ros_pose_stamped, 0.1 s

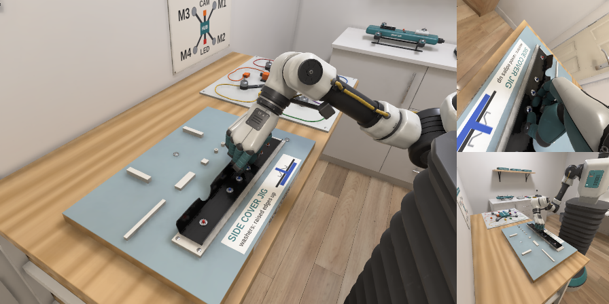R 420 -218 42, 17 -8 -98, 41 91 0, 4, tips 18 33 106, 18 60 108, 7 43 70, -10 41 61, -22 40 56. Base. Camera 364 276 459, 15 -78 -61, -97 -22 4
pose: {position: {x: 0.4200, y: -0.2179, z: 0.0423}, orientation: {x: 0.208, y: 0.973, z: -0.023, w: 0.094}}
gripper: {position: 0.0037}
thumb: {thumb_x: 0.0175, thumb_y: 0.0330, thumb_z: 0.1065}
index: {index_x: 0.0184, index_y: 0.0605, index_z: 0.1078}
middle: {middle_x: 0.0067, middle_y: 0.0430, middle_z: 0.0700}
ring: {ring_x: -0.0100, ring_y: 0.0410, ring_z: 0.0606}
little: {little_x: -0.0221, little_y: 0.0405, little_z: 0.0557}
base: {forward: 0.0000, left: 0.0000, turn_left: 0.000}

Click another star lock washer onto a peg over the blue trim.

pose: {position: {x: 0.4201, y: -0.2188, z: 0.0422}, orientation: {x: 0.208, y: 0.973, z: -0.023, w: 0.094}}
gripper: {position: 0.0031}
thumb: {thumb_x: 0.0175, thumb_y: 0.0340, thumb_z: 0.1065}
index: {index_x: 0.0184, index_y: 0.0595, index_z: 0.1078}
middle: {middle_x: 0.0057, middle_y: 0.0440, middle_z: 0.0740}
ring: {ring_x: -0.0100, ring_y: 0.0400, ring_z: 0.0656}
little: {little_x: -0.0211, little_y: 0.0395, little_z: 0.0597}
base: {forward: 0.0000, left: 0.0002, turn_left: 0.000}
